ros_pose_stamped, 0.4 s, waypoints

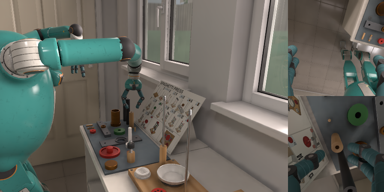R 536 -61 138, -6 2 -100, -89 45 6, 39, tips 0 -28 146, 12 28 147, -12 28 146. L 358 235 287, 0 0 -100, 0 -100 0, 126, tips 0 75 145, 12 -74 147, -12 -74 147. Base. Camera -101 -1084 521, 55 79 -27, 82 -57 1
right_pose: {position: {x: 0.5356, y: -0.0611, z: 0.1376}, orientation: {x: 0.524, y: -0.852, z: -0.022, w: 0.019}}
right_gripper: {position: 0.0388}
right_thumb: {thumb_x: 0.0000, thumb_y: -0.0281, thumb_z: 0.1459}
right_index: {index_x: 0.0115, index_y: 0.0278, index_z: 0.1468}
right_middle: {middle_x: -0.0115, middle_y: 0.0278, middle_z: 0.1464}
left_pose: {position: {x: 0.3578, y: 0.2347, z: 0.2874}, orientation: {x: 1.000, y: 0.001, z: 0.000, w: 0.002}}
left_gripper: {position: 0.1261}
left_thumb: {thumb_x: 0.0000, thumb_y: 0.0751, thumb_z: 0.1454}
left_index: {index_x: 0.0115, index_y: -0.0741, index_z: 0.1465}
left_middle: {middle_x: -0.0115, middle_y: -0.0741, middle_z: 0.1465}
base: {forward: 0.0000, left: 0.0000, turn_left: 0.000}

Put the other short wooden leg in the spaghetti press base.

right_pose: {position: {x: 0.5332, y: -0.0582, z: 0.0836}, orientation: {x: 0.523, y: -0.852, z: -0.024, w: 0.012}}
right_gripper: {position: 0.0389}
right_thumb: {thumb_x: 0.0000, thumb_y: -0.0290, thumb_z: 0.1459}
right_index: {index_x: 0.0115, index_y: 0.0287, index_z: 0.1468}
right_middle: {middle_x: -0.0115, middle_y: 0.0279, middle_z: 0.1464}
left_pose: {position: {x: 0.3576, y: 0.2343, z: 0.2875}, orientation: {x: 1.000, y: 0.001, z: 0.000, w: 0.002}}
base: {forward: 0.0001, left: -0.0001, turn_left: 0.000}
